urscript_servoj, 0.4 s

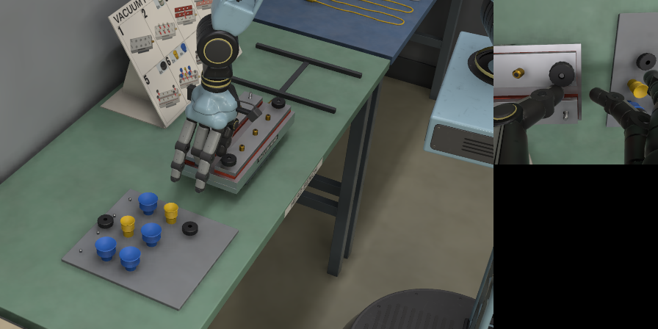R joints -20 41 2 116 -3 23 -56, 597 218 103, 0 0 -100, 18 98 0, 34, tips 0 -28 175, 30 97 175, 0 29 178, -30 97 175. Torso joints 661. Base. Camera 104 1472 1144, 25 -75 -62, -93 -35 5
servoj([-0.3570, 0.7221, 0.0318, 2.0248, -0.0444, 0.3950, -0.9731])
rq_move(198)
set_thumb([0.000, -0.028, 0.175])
set_index([0.030, 0.097, 0.175])
set_middle([0.000, 0.029, 0.178])
set_ring([-0.030, 0.097, 0.175])
set_torso([0.661])
set_base([0.000, 0.000, 0.0000])

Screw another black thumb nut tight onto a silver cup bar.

servoj([-0.3511, 0.6926, 0.0318, 2.1074, -0.0510, 0.3408, -0.9722])
rq_move(188)
set_thumb([0.000, -0.033, 0.176])
set_index([0.030, 0.114, 0.165])
set_middle([0.000, 0.030, 0.178])
set_ring([-0.030, 0.114, 0.165])
set_base([0.000, 0.000, 0.0003])
